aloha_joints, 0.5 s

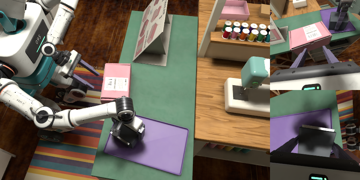R joints 89 26 -73 46 -102 101 131, 623 -290 35, 0 0 -100, -92 40 0, 128. L joints 124 -5 -105 118 -108 80 122, 408 -78 88, 70 -7 -71, -10 -100 1, 70. Torso joints 216. Base. Camera 737 -615 1016, -11 48 -87, 98 18 -2
[2.172, -0.087, -1.824, 2.055, -1.886, 1.390, 2.125, 0.55, 1.555, 0.462, -1.282, 0.798, -1.783, 1.762, 2.293, 1.00, 0.216, 0.000, 0.000, 0.000]

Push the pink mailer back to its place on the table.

[2.086, -0.237, -1.904, 1.854, -1.852, 1.463, 2.247, 0.55, 1.548, 0.465, -1.282, 0.804, -1.783, 1.754, 2.295, 1.00, 0.216, 0.000, 0.000, 0.000]
